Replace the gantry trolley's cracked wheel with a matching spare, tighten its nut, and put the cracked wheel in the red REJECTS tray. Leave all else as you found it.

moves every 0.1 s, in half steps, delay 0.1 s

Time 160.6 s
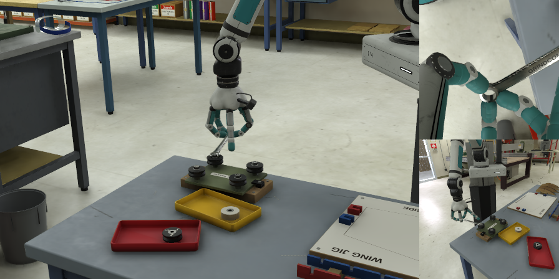C520 R507654680500600500404500528015t500486632i611464631m509513632r490513632l390465632e561506674

R524498491500520500500
R527498488499522501500
R527498488499520501500
R521498491500516500500
R516498493500512500500
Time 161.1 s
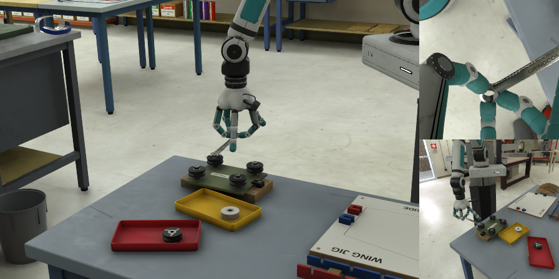C520 R513654678499600500410500544014t500486632i611464631m509513632r490512632l390465632e563503673

hold
hold
hold
R504500499500502500500
R507500496500504500500
R507498496501504499500
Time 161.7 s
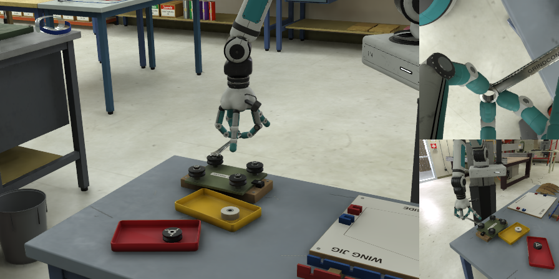C520 R514654677499600500412500548014t500486632i611464631m509513632r490512632l390465632e564503673

R507498496501504499500
R507500496500506500500
R509500495500506500500
R509498495500504500500
R507498496500504500500
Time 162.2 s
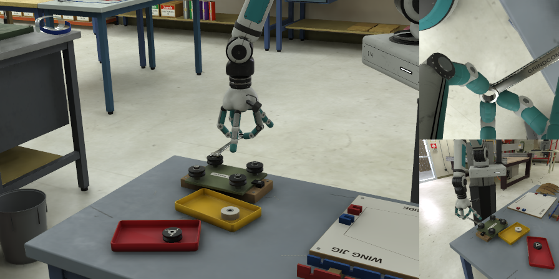C520 R515654676500600500414500552014t500486632i611464631m509513632r490512632l390465632e564502672

R507500496500506500500
R509500495500506500500
R509498495500504500500
R507498496500504500500
R507498496500506500500
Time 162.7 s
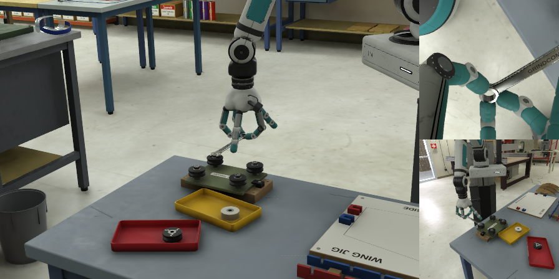C520 R517654675500600499417500556014t500486632i611464631m509513632r490511632l390465632e565501672

R509498495500506500500
R509498495501504499500
R507500496501504499500
R507500496500506500500
R509500495500506500500
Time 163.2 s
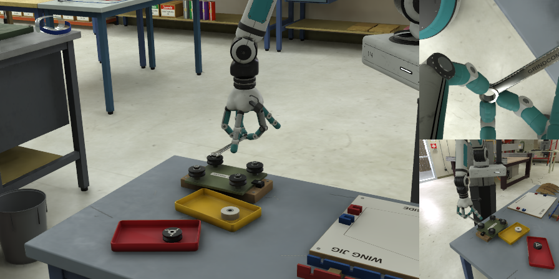C520 R518654674500600500420500560014t500486632i611464631m509513632r490511632l390465632e565501671

R509498495500504500500
R507498496500504500500
R507498496500506500500
R509500495
R509500495500504500500
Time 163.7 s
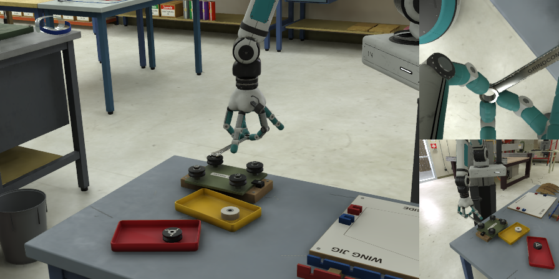C520 R520654673500600499423500564014t500486632i611464631m509513632r490511632l390465632e566500671

R509500495500506500500
R510500493501506499500
R510500493501504499500
R512498492500504500500
R501498499500500500500
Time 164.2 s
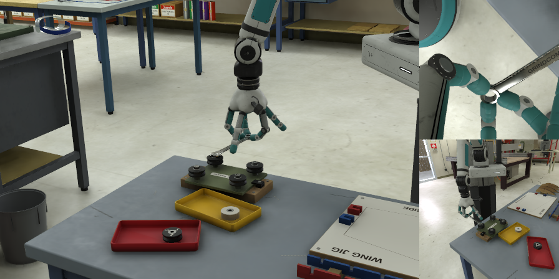C520 R520654673500600500426500567014t500487631i611464631m509514632r490512632l390465632e566500670

hold
R503500497500500500500
hold
hold
hold
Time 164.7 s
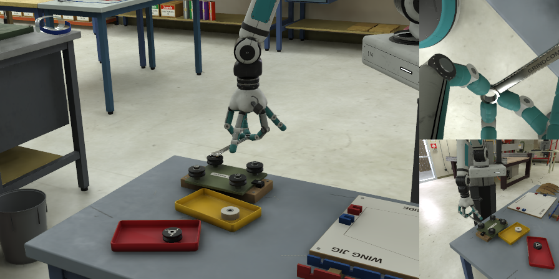C520 R520654673500600499426500567014t500487631i611464631m510514632r490512632l390465632e566500671

R496500504500490500500t500513489m494491493r507491493
R490500510500480500500
R493498513t500513488
R501498516501496501500
R508498520
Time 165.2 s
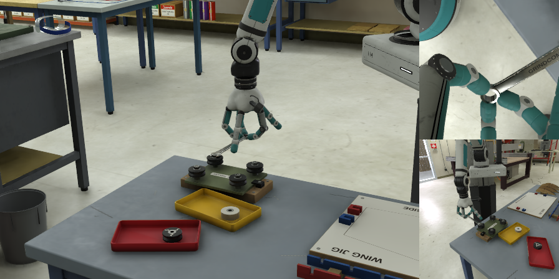C520 R519654675500600499420500560014t500487631i611464631m510514632r490512632l390465632e565501672

R511498523m495493495
R508498520
R507500516
hold
hold
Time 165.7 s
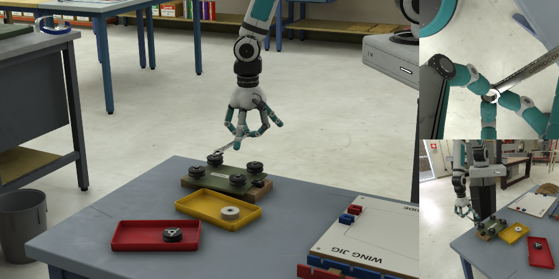C520 R520654680500600500420500560015t500487631i611464631m510514633r490513632l390465632e566500675

hold
R503490503
R504480507
R507466513
R510454510
R518456478
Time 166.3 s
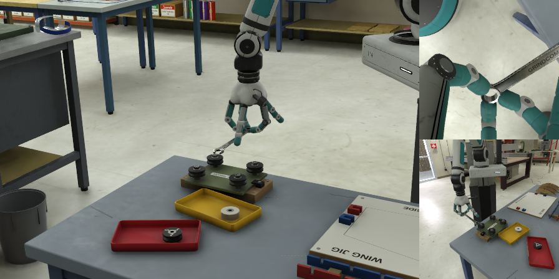C520 R521650681499600500420500560015t500487631i611464631m510515633r490513632l390465632e569498675

R524468441500498500500
R528484410501496499500
R533494392
R534498385499496499500
R534498385497496500500
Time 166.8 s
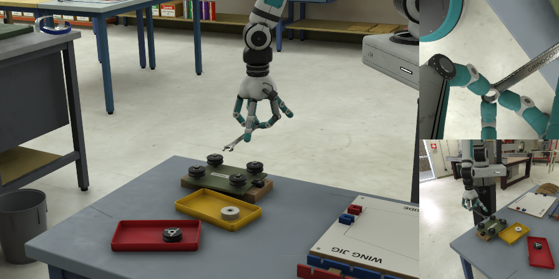C520 R527644663500600501419499559015t500487631i611464631m510515633r490513632l390465632e576491665

R533498386497496500500
R533498386499494501500
R533498386
R532498385497496500500
R532498385497496500500
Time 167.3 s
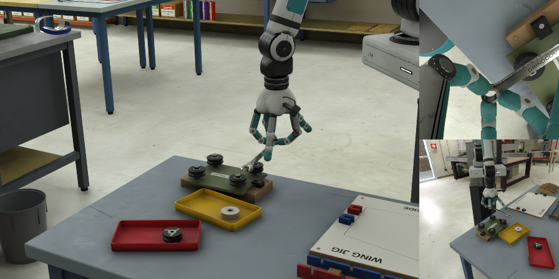C520 R536643631500600501417499555015t500487631i611464631m510515633r490513632l390465632e580490648

R533500386497496500500
R533510389499496499500
R530524398499496499500
R519554430497498500500
R509580466
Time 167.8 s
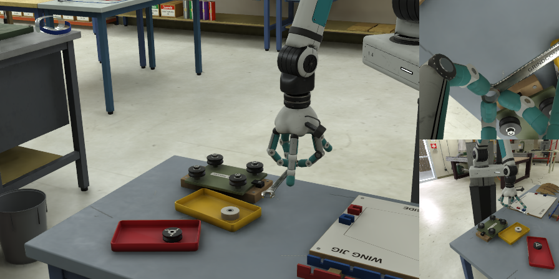C520 R545646599500600501414499552015t500487631i611464631m510515633r490513632l390465632e584495630

R503582492
R500568500
R500548503
R503532503
R503520503
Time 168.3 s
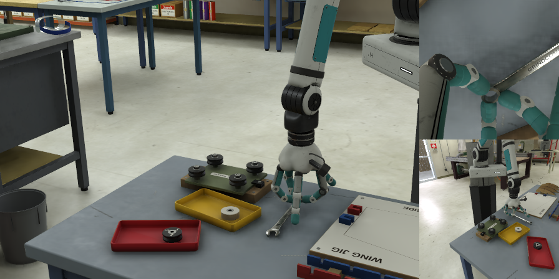C520 R546666595500600501414500552015t500488631i611464631m510515633r490513632l390465632e576509620

R501514501
hold
R500500503
hold
hold
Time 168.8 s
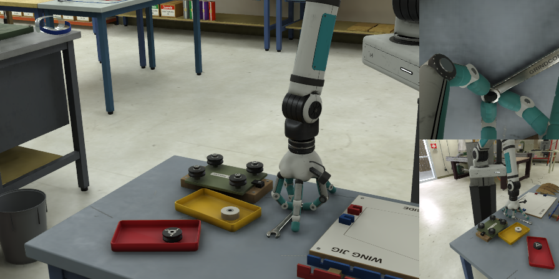C520 R546670595500600500414500552015t500488631i611464631m510515633r490513632l390465632e574512619

hold
hold
hold
R500498503
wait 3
Rt500507494m497496497r504495496l499500499
Rt500500501m500499500r500499500l499500500
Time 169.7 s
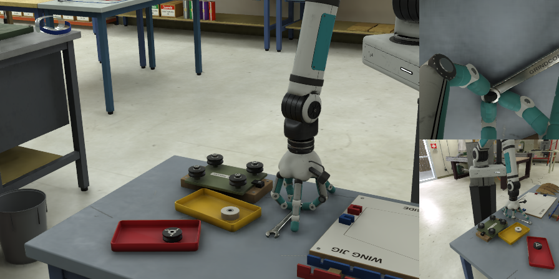C520 R545670595500600500414500552015t500487631i611464631m510515633r490513632l390465632e574512619

Rt500499500m500501500r500501500
hold
Rt500500498m500501499r500501499l500500501
Rt500499499m501501499r499501499l502500502
Rt500495499m503504499r497504499l500500501
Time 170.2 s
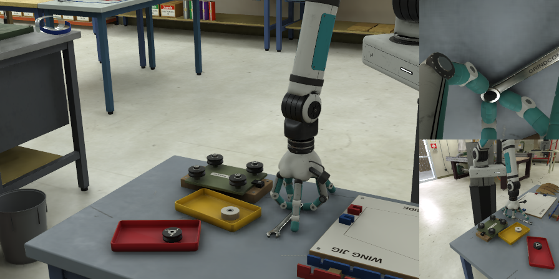C520 R545670595500600500414500552019t500485632i611464631m511516633r489515633l390465632e574512619

Rt500488501i501500499m506507500r495507500l498499498
Rt500487501i502499498m506508500r494508500
Rt500488501m507508502r494509501l497498497
Rt500492502m504506503
Rm502503501r498504501l498499498
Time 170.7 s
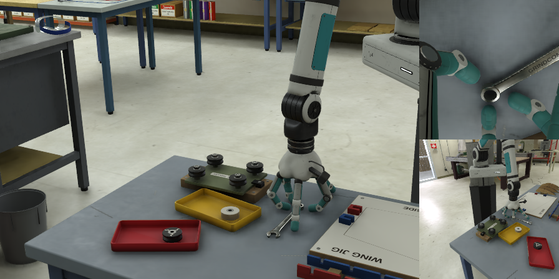C520 R545670595500600500414500552045t500470632i612464630m518525633r482524633l389464631e574512619

hold
Rl499500499
R501496504
R501490504
R501478501l498499498
R501462501
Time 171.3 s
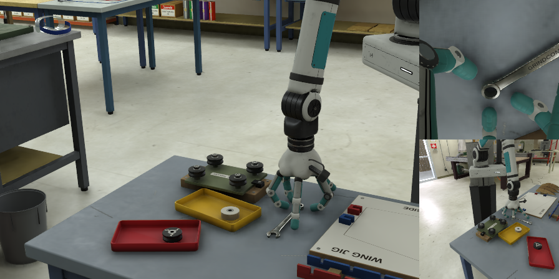C520 R546668595500600500414500552050t500467634i612463630m519527634r481527633l389464631e574511620

R503442503499500501500
R505424506l499500499
R511412512494500505500
R521408519490500512500
R529416525487500515500
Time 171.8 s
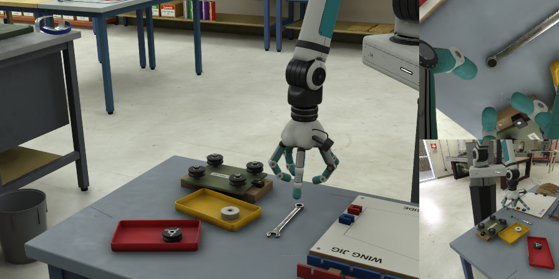C520 R547649597496600497414498552050t500467634i613463630m519527634r481527633l387463629e583498627

R530432526488500514500
R523452522493500510500
R515470516496500504500
R508484509
R504494504500500500500
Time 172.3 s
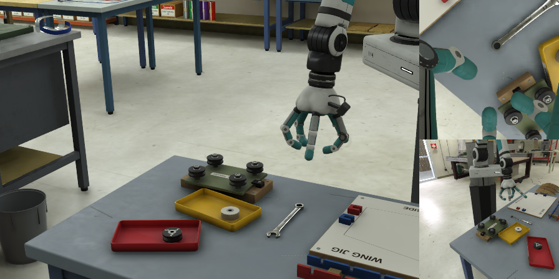C520 R553635601487598488415494552050t500467634i613463630m519527634r481527633l387463629e597483640

hold
hold
hold
hold
hold
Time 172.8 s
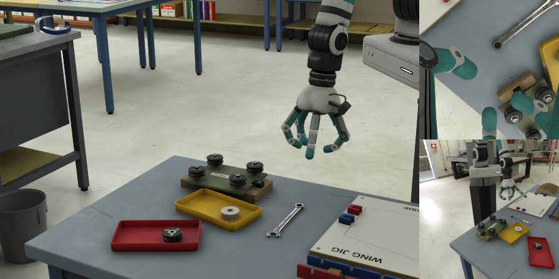C520 R553635602487598489415494552050t500467634i613463630m519527634r481527633l387463629e598483640

hold
hold
hold
hold
hold
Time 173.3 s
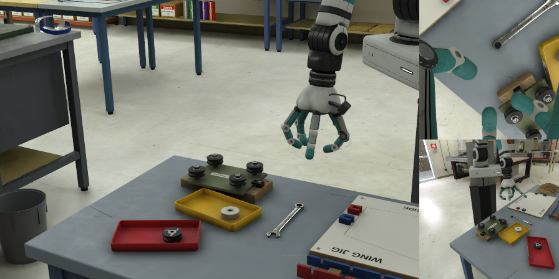C520 R553635602487598489415494552050t500467634i613463630m519527634r481527633l387463629e598483640

done
